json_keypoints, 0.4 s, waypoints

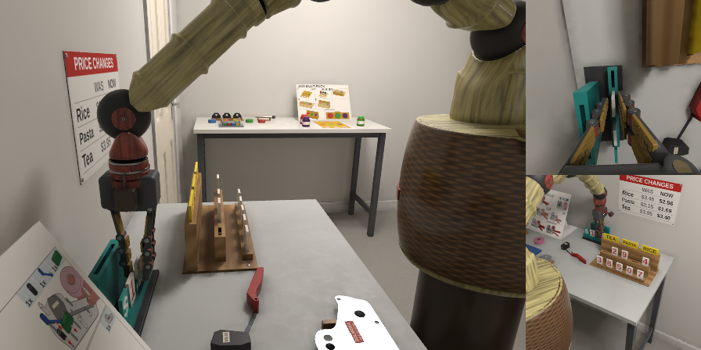R 668 441 65, 0 0 -100, -92 -39 0, 21. Base. Camera 276 944 430, 28 -91 -30, -95 -30 2
{"arm": {"points": [667.4, 441.2, 184.8, 686.8, 449.3, 64.9, 649.0, 433.0, 64.7]}, "base": [0.0, 0.0, 0.000]}

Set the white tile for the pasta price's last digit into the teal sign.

{"arm": {"points": [665.0, 425.7, 255.5, 684.5, 433.8, 135.6, 646.9, 417.6, 135.4]}, "base": [-0.1, 0.2, 0.000]}
